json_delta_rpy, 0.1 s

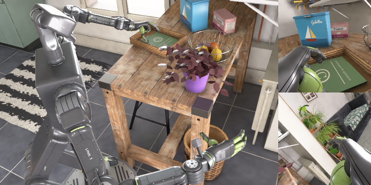R 559 -402 117, 44 87 -23, 90 -42 12, 96, tips 15 -27 114, 21 121 114, 4 121 116, -12 122 112, -29 119 91. L 576 485 78, 51 -36 -79, -83 -45 -33, 85, tips 16 6 123, 23 -94 125, 7 -94 125, -10 -40 66, -21 -40 59. Camera 139 -993 949, 15 74 -66, 95 -28 -10

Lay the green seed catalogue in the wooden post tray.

{"right": {"position": {"x": 0.1, "y": 0.1, "z": 0.0}}, "left": {"position": {"x": -5.9, "y": -2.0, "z": 15.9}, "rotation": {"roll": 0.7, "pitch": -0.8, "yaw": 0.0}, "grip": 0.83}}
